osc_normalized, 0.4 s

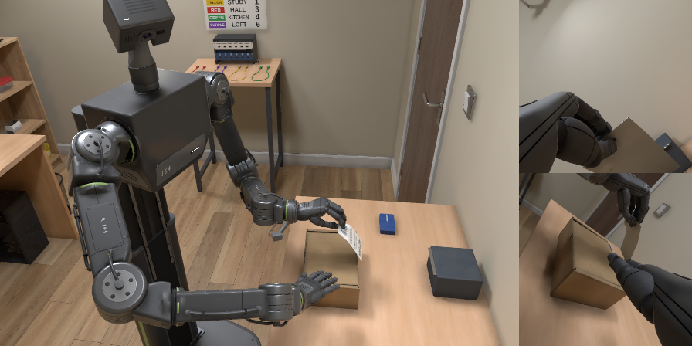R 521 -78 102, 4 22 -97, 14 96 23, 25, tips 46 87 62, 22 121 81, 4 129 85, -15 122 82, -33 103 72. L 516 128 189, 74 30 -60, -56 -21 -80, 0, tips 13 -38 103, 17 -46 105, 4 -47 105, -10 -43 102, -23 -44 92. Base. Camera 805 -687 912, -46 71 -54, 86 51 -6

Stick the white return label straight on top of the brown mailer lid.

[0.001, -0.002, -0.001, 0.000, 0.000, 0.000, 0.39, 0.000, 0.000, 0.000, 0.000, 0.000, 0.000, 0.000, 0.000, 0.000, 0.000, 0.000, 0.000, 0.000, 0.000, 0.000, -0.077, -0.035, -0.022, 0.008, -0.015, -0.008, 1.00, 0.000, 0.000, 0.000, 0.000, 0.000, 0.000, 0.000, 0.000, 0.000, 0.000, 0.000, 0.000, 0.000, 0.000, 0.000, 0.000, 0.000, 0.000]
